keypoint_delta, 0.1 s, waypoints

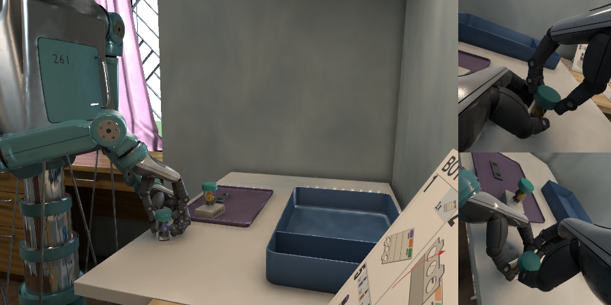R -146 264 752, 0 100 1, 93 0 37, 30, tips 16 24 124, 25 68 125, 5 68 125. L -145 300 756, -4 46 -89, -100 0 4, 25, tips 14 -26 124, 20 -66 125, 4 -67 125. Base. Camera 326, 0 17 99, 100 0 0

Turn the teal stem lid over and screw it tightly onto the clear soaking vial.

R500500500514500505488500495t500499500i500500501m500499500 L500501500514500501486500502t502468488i500523491m500512496 B500500500
